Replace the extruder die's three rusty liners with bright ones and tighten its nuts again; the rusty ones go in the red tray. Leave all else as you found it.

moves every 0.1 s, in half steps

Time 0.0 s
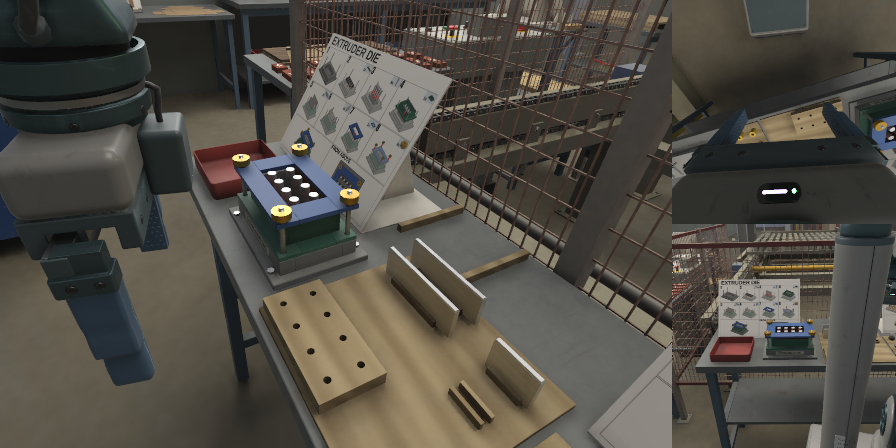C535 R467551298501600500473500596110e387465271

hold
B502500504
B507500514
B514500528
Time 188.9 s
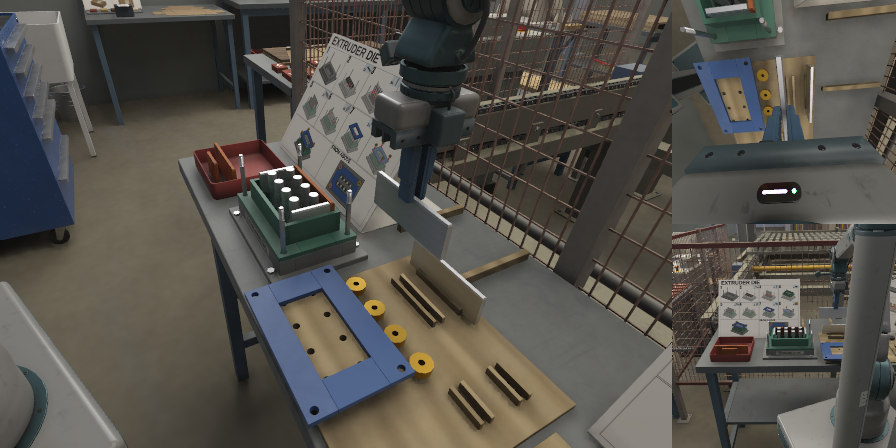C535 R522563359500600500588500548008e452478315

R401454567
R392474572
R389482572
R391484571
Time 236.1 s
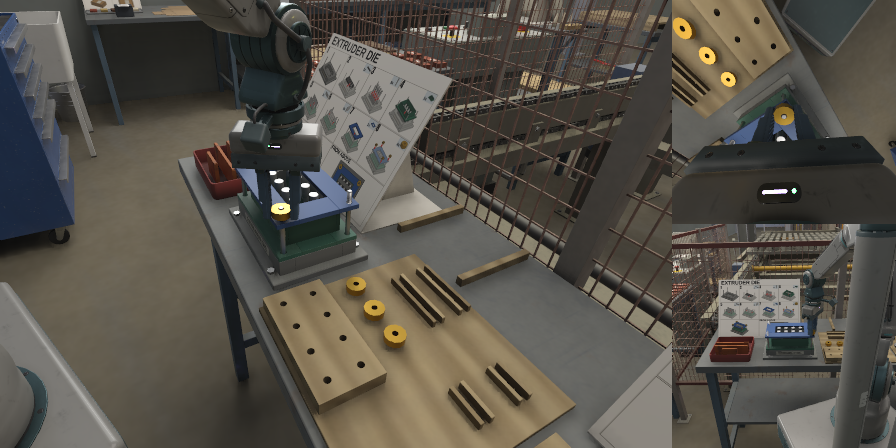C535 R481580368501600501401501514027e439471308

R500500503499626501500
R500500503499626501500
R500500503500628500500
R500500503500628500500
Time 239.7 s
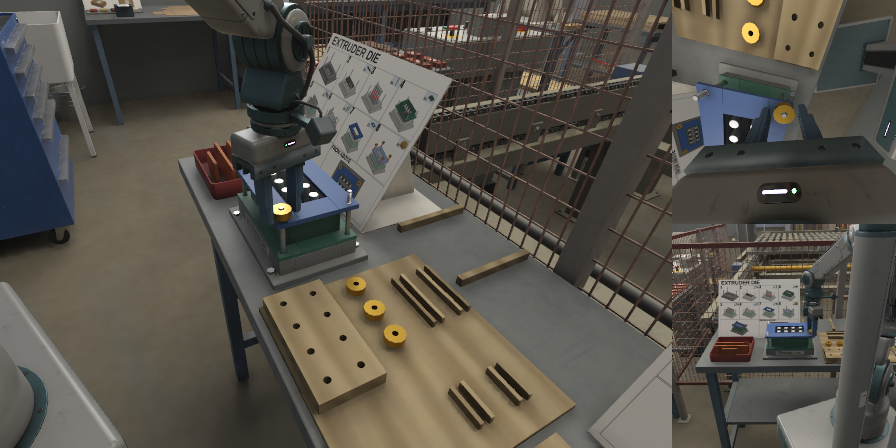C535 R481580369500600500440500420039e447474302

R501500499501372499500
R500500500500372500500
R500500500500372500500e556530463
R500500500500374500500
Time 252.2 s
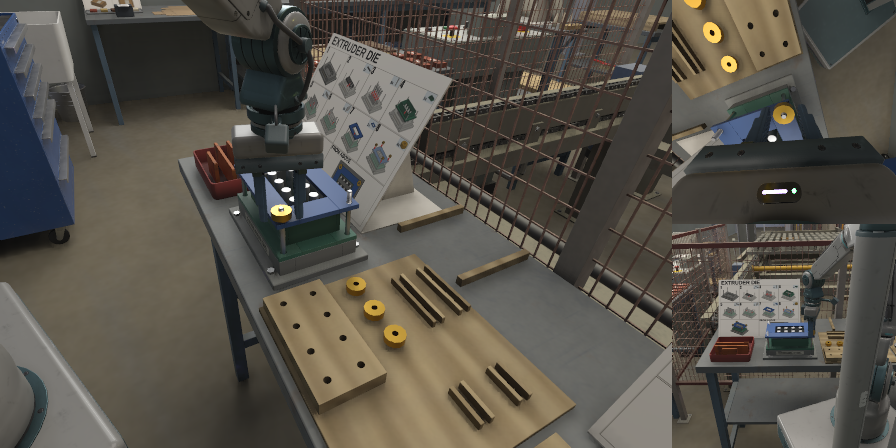C535 R481580369500600500403500477039e442472307

hold
hold
R500500500500544500479
R500500500500588500500
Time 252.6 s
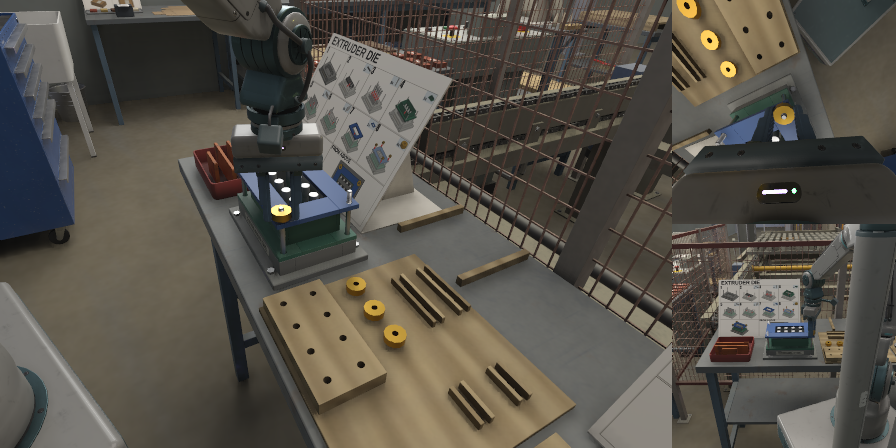C535 R481581368500600500400500495027e441472307

R499500501500614500500
R499500501500616500500
R499500501500616500500
R499500501500616500500e491498508
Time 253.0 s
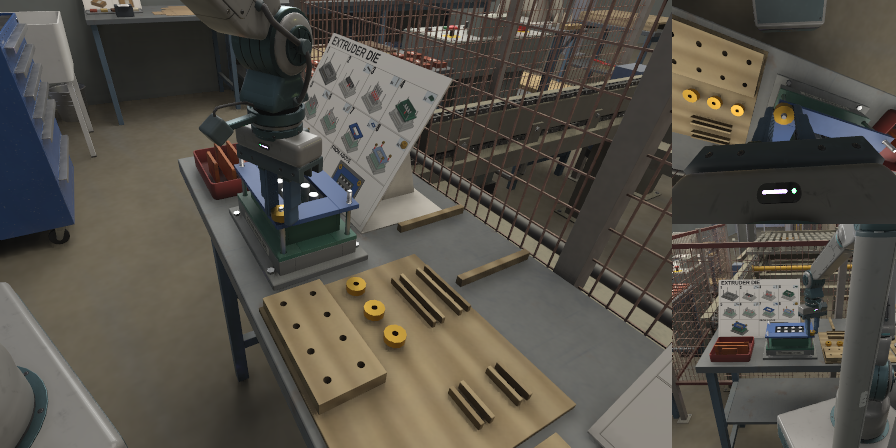C535 R481581368500600500426500568027e438471310

R499500501500616500500
R499500501500616500500
R499500501500616500500
R499500501500616500500
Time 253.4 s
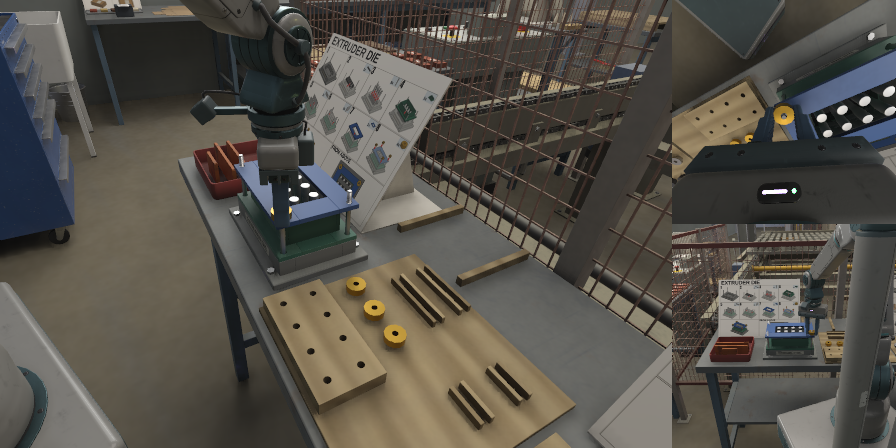C535 R481581368501600501497499600027e436471312

R499500501499616501500
R499500501499614501500
R497500503500614500500
R497500503500616500500
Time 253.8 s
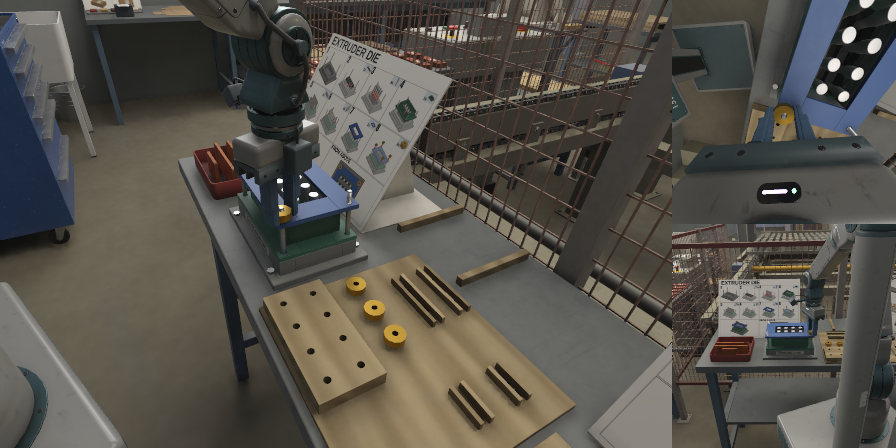C535 R481581368501600501569499572027e433470314

R497500503499616501500
R497500503499608501500
R497500503500572500500
hold
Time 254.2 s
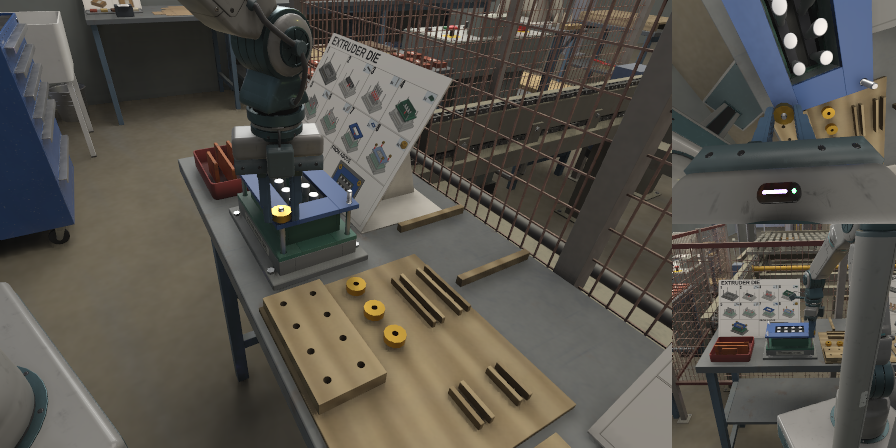C535 R481581368501600500598499518027e432470316

hold
hold
R500500500500500500500
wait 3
R499500501500500500515
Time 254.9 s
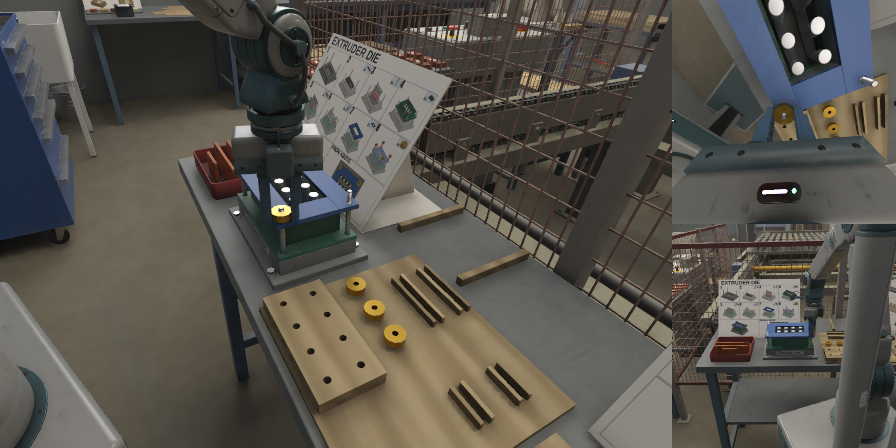C535 R481581368501600500598499518032e432470316

hold
hold
hold
R500492500
R500474500500498500500
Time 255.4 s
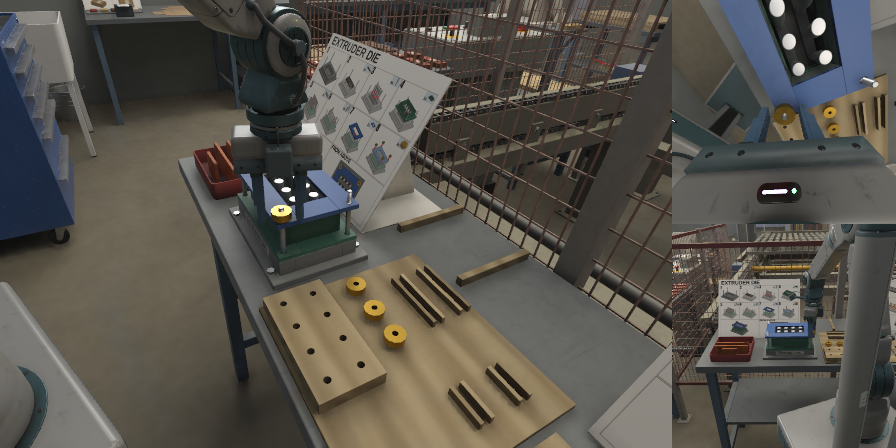C535 R481580368501600500598499518042e431470316

R501460501501488501500
R504460496501460501500
R513472490500430500500
R523488481500406500500
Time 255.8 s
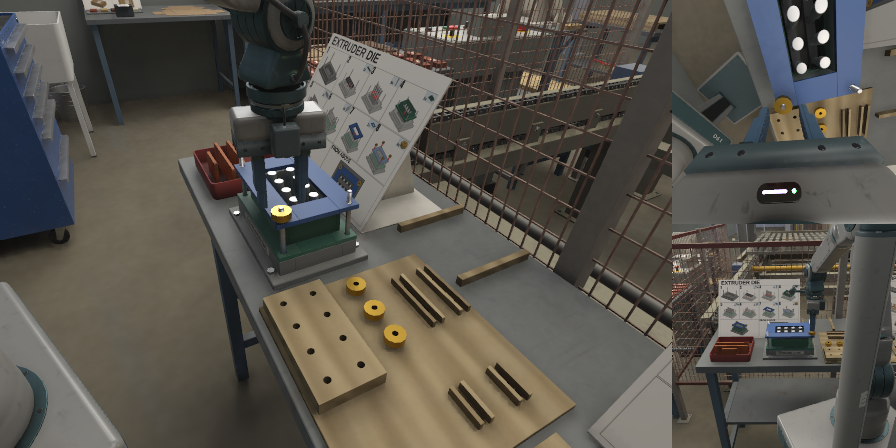C535 R482573368500600501591499541042e429469313

R532502473500396500504
R541514467500390500500
R543520464500388500497
R545524463501388501500
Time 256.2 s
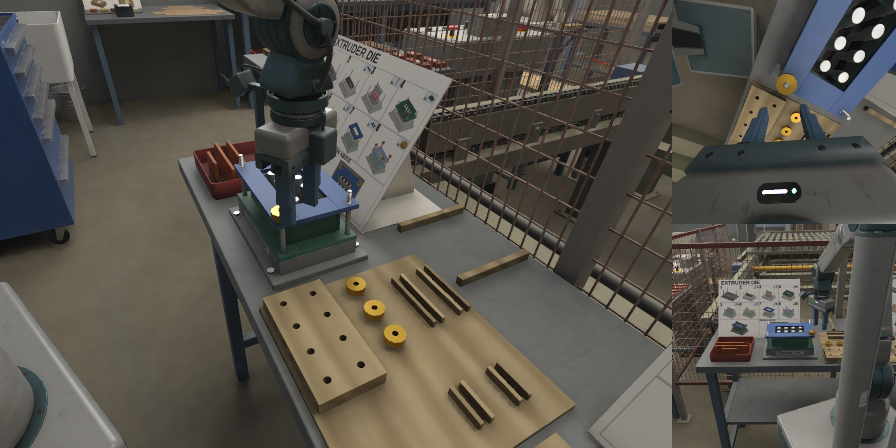C535 R489575362500600500539500592043e433470312

R546524462501388501500
R546524462500388500500e541512483
R545524463501388499500e543512479
R543524462501390499500e542514477
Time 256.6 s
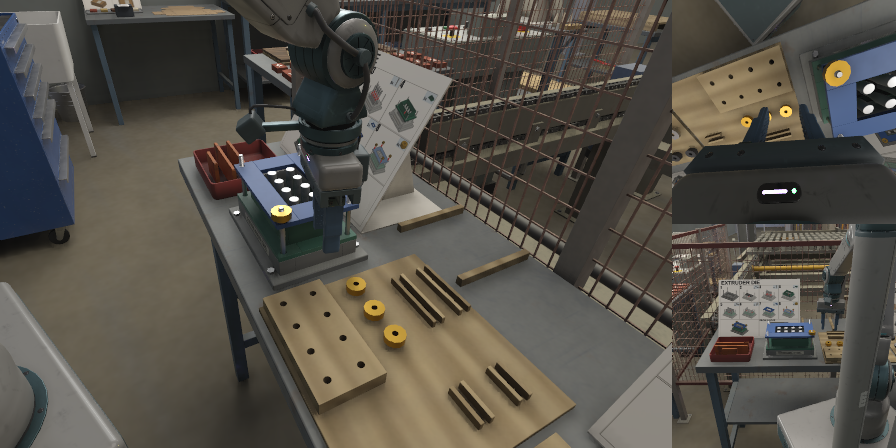C535 R498580354499600500464500593043e441472309

R543524462500390500505
R545524463500388500500
R546524464501388499500
R546524462501388499497
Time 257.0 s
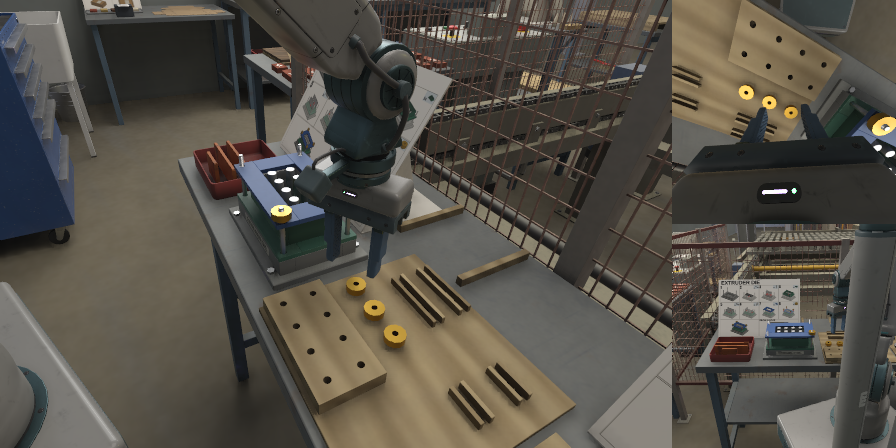C535 R507585346500600500409500542048e449475304

R543524462501390499500
R543526464500390500500e546526456
R539528469501390499500
R536532471501388499500
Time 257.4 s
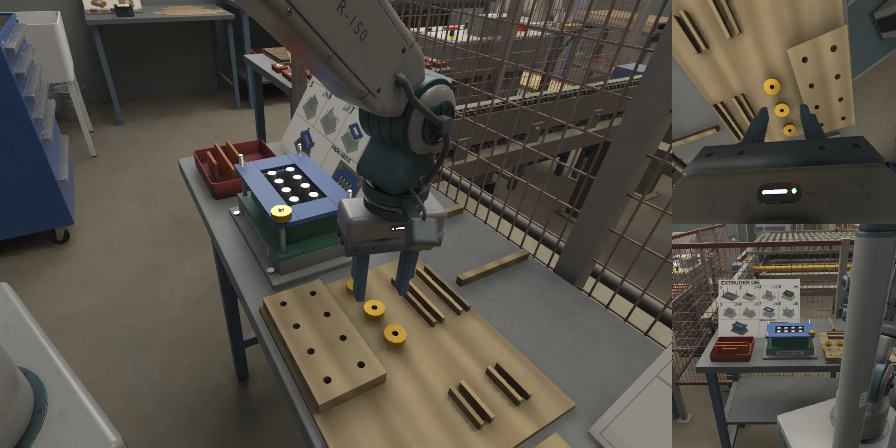C535 R516590339500600500405500468045e458480296

R528536477501392499500
R520538484500404500500
R513534490500422500500
R504524496501446499500
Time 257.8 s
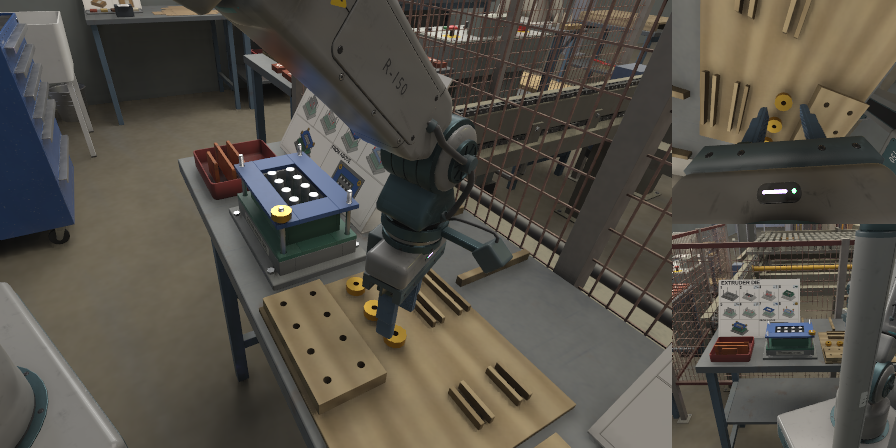C535 R520597336500600500446500416045e466487289

R501516499501468499500
R500508500500484500500
hold
R500498500500500500500
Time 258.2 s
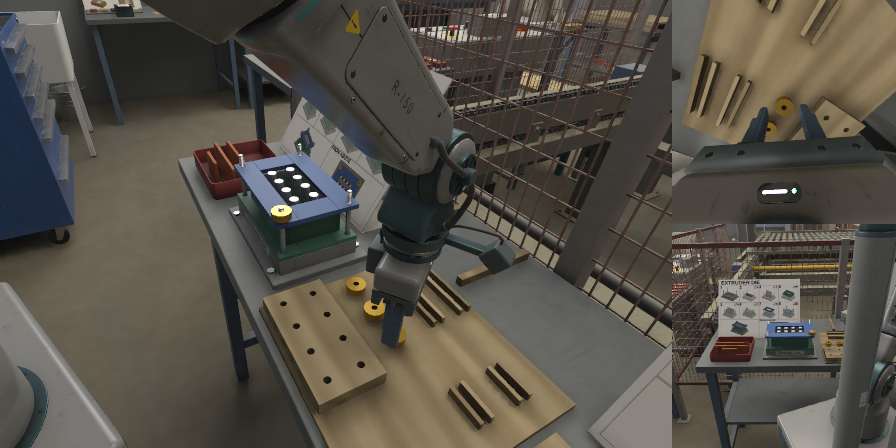C535 R521600335500600500459500409045e468488288

hold
R500500500
R500512500
R500524500
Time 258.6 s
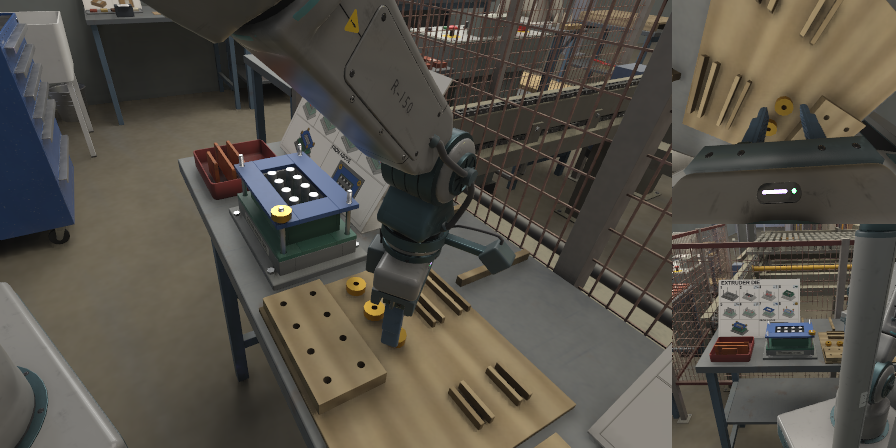C535 R521600335500600500459500409045e468488288

R500532500
R500530500
R500518500
hold
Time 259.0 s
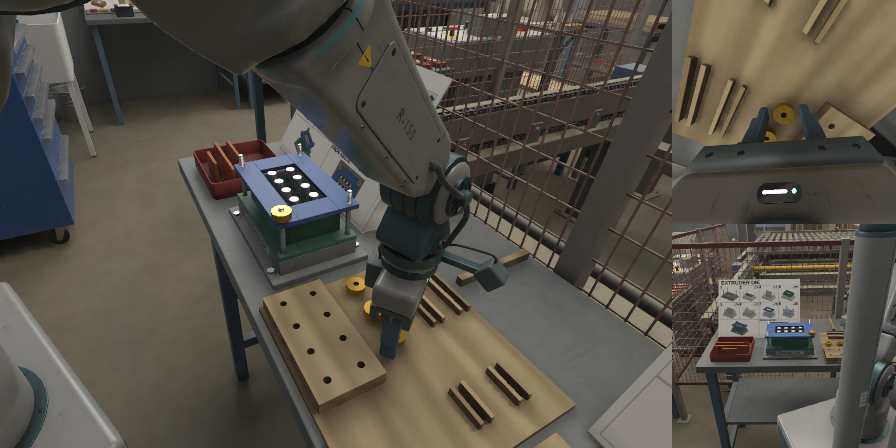C535 R521606335500600500459500409045e471491288

R500500500
R500500500500500500473
hold
hold
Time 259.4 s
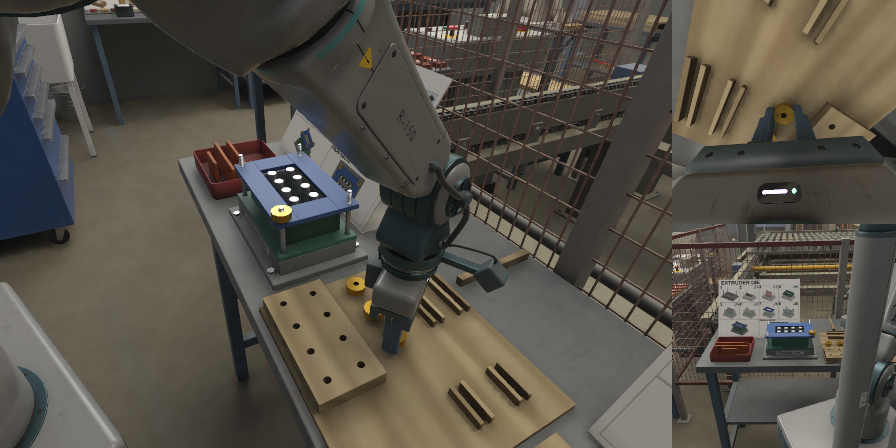C535 R521606335500600500459500409027e471491289

hold
hold
hold
R500482500500498500500
R500458500500494500500
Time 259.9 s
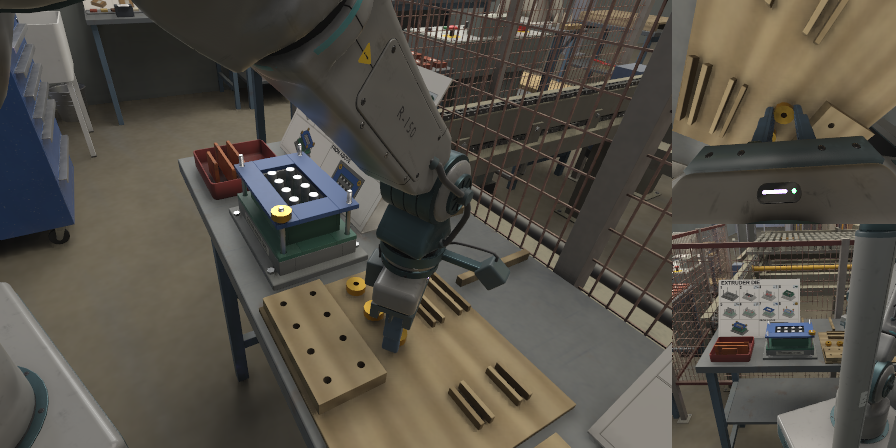C535 R521604335500600501460500409027e471490288

R497424503500486497500
R493402510500476500500
R487388527500466500500e454466492
R479388545500462500500e460470499
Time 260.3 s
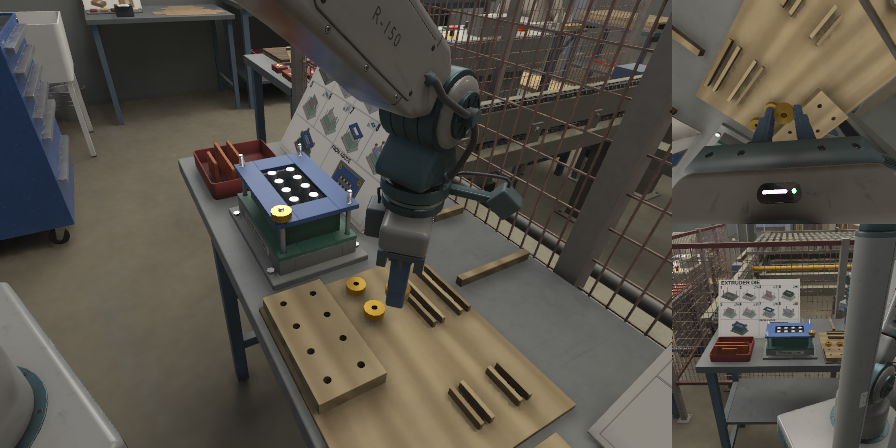C535 R519584339501600501477501403027e462484287

R467408573500460500500e473478518
R456434596500462500500
R447464613499464501500
R446480617499466501500
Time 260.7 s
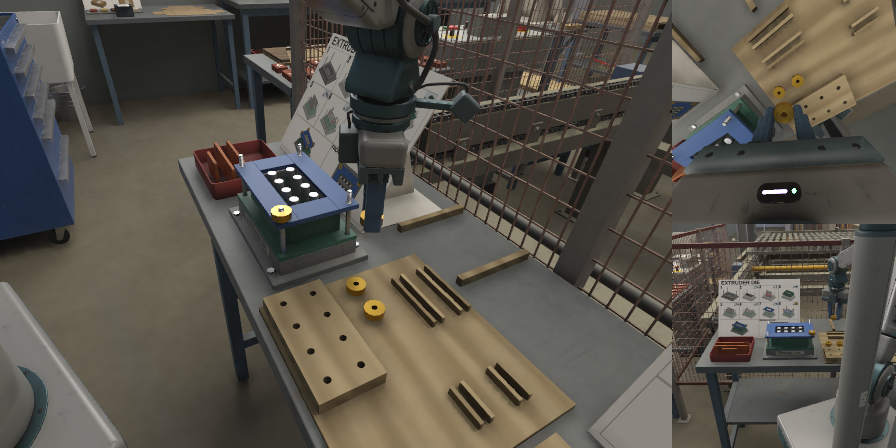C535 R510572358501600500502500400027e459480292

R444486619500468500500
R446486620501468501500
R446486620500468500500
R446488620500468500500
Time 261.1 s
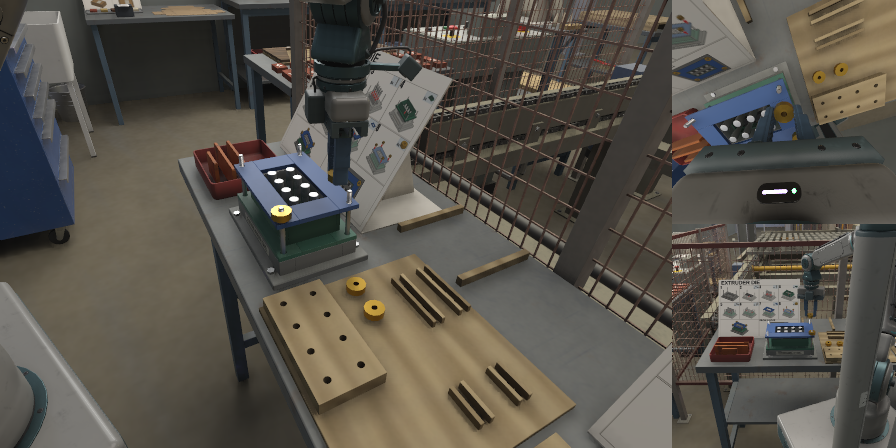C535 R499569382500600500524500403027e463483304

R446486620501468499500
R444486619503468500500
R444486619503468500500
R447490616500468500500e516542587
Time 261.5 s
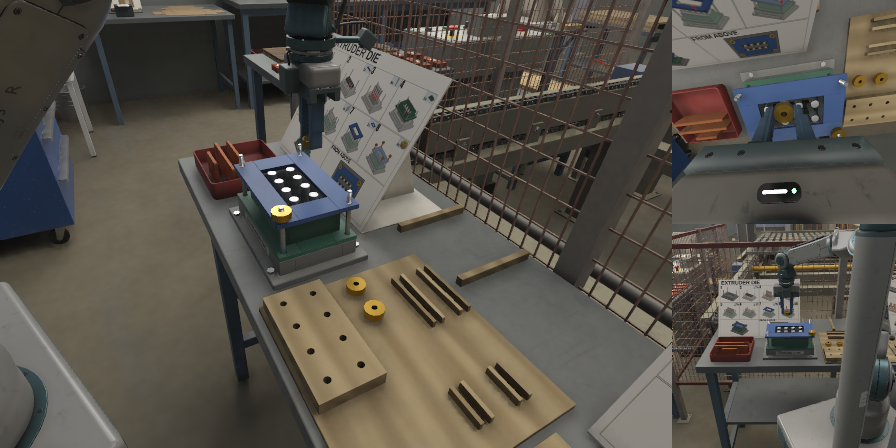C535 R488567406500600500545500411027e466489320

R453502605500468500500
R461520587500470500500
R476530553501476499500
R488530525501484499500
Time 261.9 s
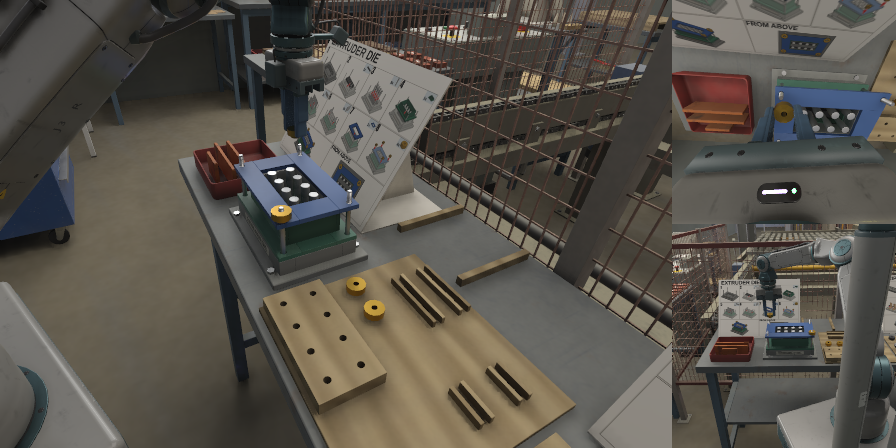C535 R481571421501600500561499421027e468497334

R498520504
R500508500
hold
hold
hold
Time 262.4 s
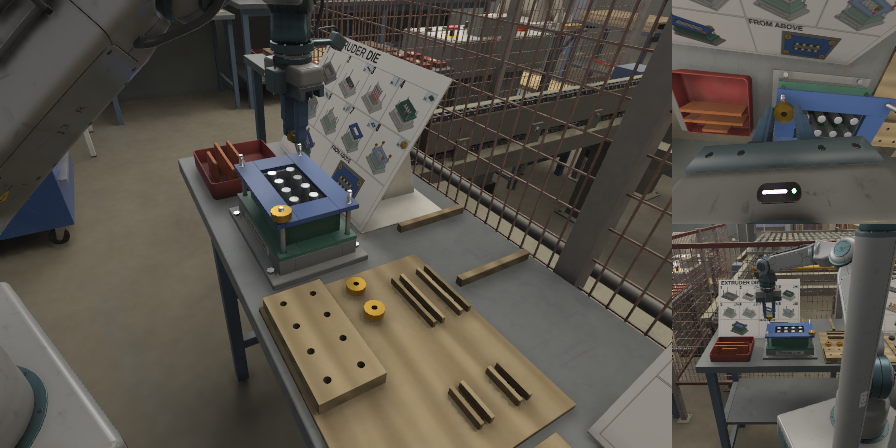C535 R481572421501600500563500422027e469498335

R500500500
R503502503
R506504506
R510504507500498503500
R508506506
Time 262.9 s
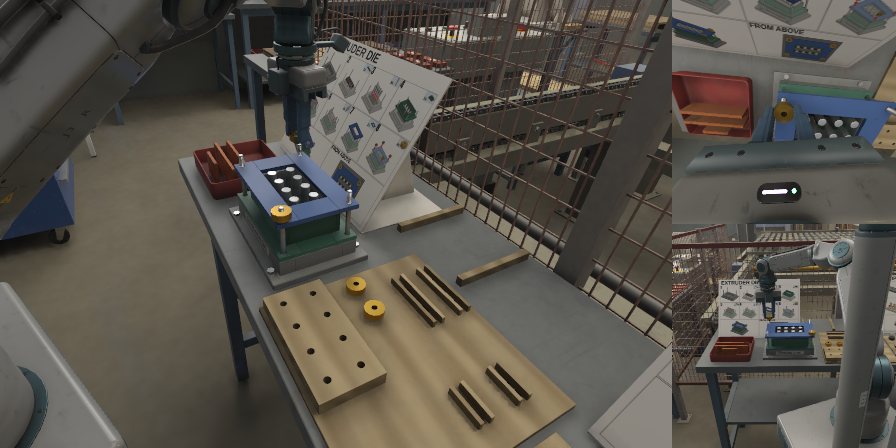C535 R482573422500600500563500422027e469499336

R506508503
R501510501
R499510501
R500512500
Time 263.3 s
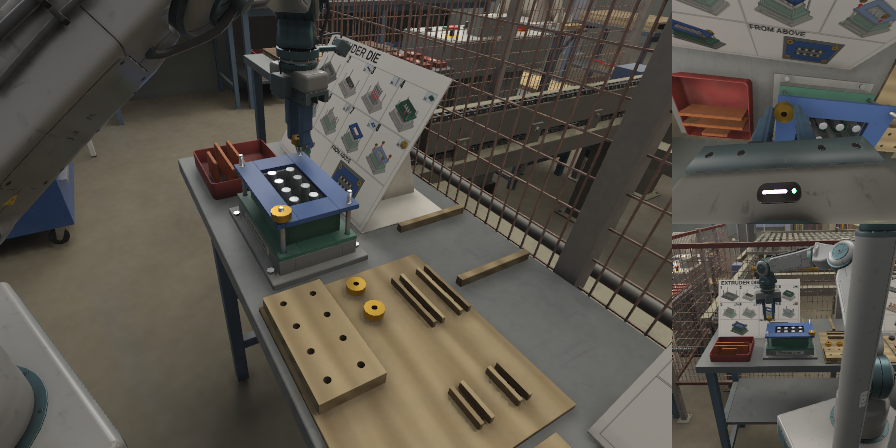C535 R483575423500600500563501423027e470501337

R500512500
R500512500
R500512500
R500512500
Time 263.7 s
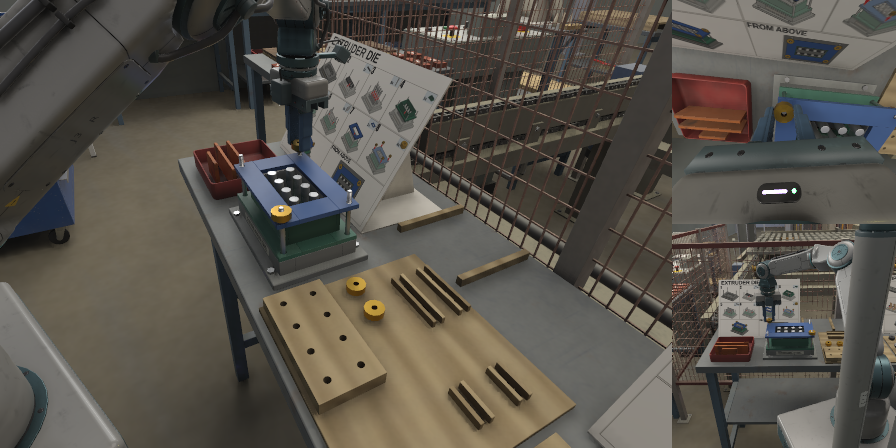C535 R483578423500600500563501423027e471501337

R500508500
R499504499
hold
hold
R500502500500550500500
